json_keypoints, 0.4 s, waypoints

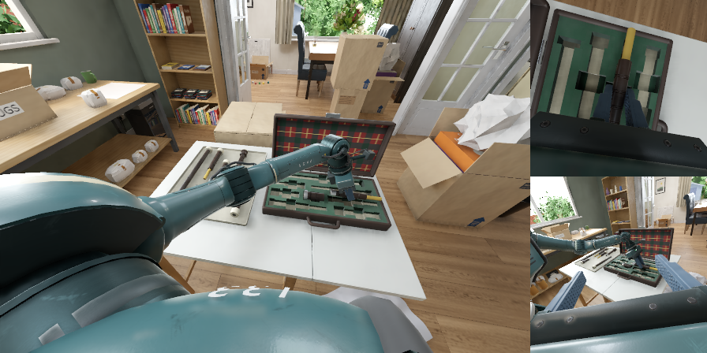R 296 -319 341, 50 86 -7, 86 -50 6, 110. L 608 -4 70, 18 -44 -88, -94 -35 -1, 20. Base. Head 30 43. Camera 101 41 540, 63 37 -68, 50 -86 0
{"right": {"points": [235.5, -422.6, 349.5, 239.9, -286.7, 337.5, 352.2, -351.9, 344.7]}, "left": {"points": [587.4, 49.5, 175.4, 589.6, -10.7, 69.7, 627.3, 3.5, 70.1]}, "base": [0.0, 0.0, 0.000], "head": [0.526, 0.750]}

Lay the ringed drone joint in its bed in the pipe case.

{"right": {"points": [235.4, -422.5, 349.6, 239.8, -286.6, 337.7, 352.0, -351.7, 344.9]}, "left": {"points": [588.7, 49.2, 168.4, 593.8, -10.0, 62.7, 625.9, 2.1, 63.0]}, "head": [0.525, 0.750]}
